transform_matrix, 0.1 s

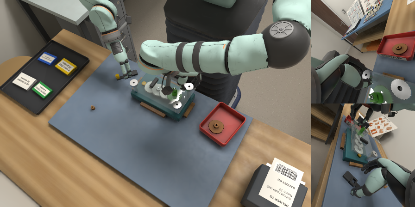R 377 -162 880, 0 0 -100, 62 79 0, 55, tips 12 6 105, 18 73 106, 3 73 105. L 353 88 921, 0 0 -100, 82 -57 0, 22, tips 13 -21 104, 18 -57 105, 3 -55 105. Base. Camera 734 285 1558, -37 -34 -86, -55 83 -10
right matrix: -0.787 0.617 -0.002 0.377 0.617 0.787 0.004 -0.162 0.004 0.002 -1.000 0.880; gripper: 0.055; thumb: 0.012 0.006 0.105; index: 0.018 0.073 0.106; middle: 0.003 0.073 0.105
left matrix: 0.570 0.822 -0.002 0.353 0.822 -0.570 0.000 0.088 -0.001 -0.001 -1.000 0.921; gripper: 0.022; thumb: 0.013 -0.021 0.104; index: 0.018 -0.057 0.105; middle: 0.003 -0.055 0.105
base: 0.000 0.000 0.000

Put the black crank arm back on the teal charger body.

right matrix: -0.787 0.617 -0.002 0.376 0.617 0.787 0.003 -0.162 0.003 0.001 -1.000 0.880; thumb: 0.013 0.006 0.105; index: 0.018 0.074 0.105
left matrix: 0.346 0.938 0.003 0.353 0.938 -0.346 0.000 0.089 0.001 0.002 -1.000 0.921; gripper: 0.023; thumb: 0.014 -0.020 0.104; middle: 0.003 -0.056 0.105
